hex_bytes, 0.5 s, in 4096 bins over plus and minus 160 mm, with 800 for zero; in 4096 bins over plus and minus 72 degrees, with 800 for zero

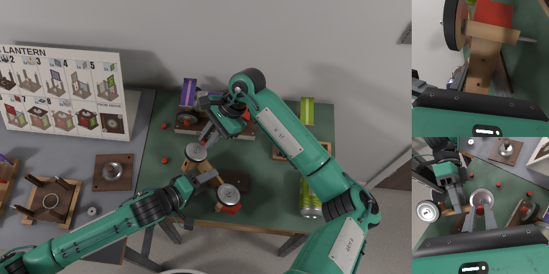R -37 887 399, -50 80 -33, -54 1 84, 17. L -30 980 321, 75 41 52, -34 91 -24, 51. Camera 1046, -4 91 42, 100 4 0

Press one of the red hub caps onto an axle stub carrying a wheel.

8738158698008087F5FF98008058048008008009F8
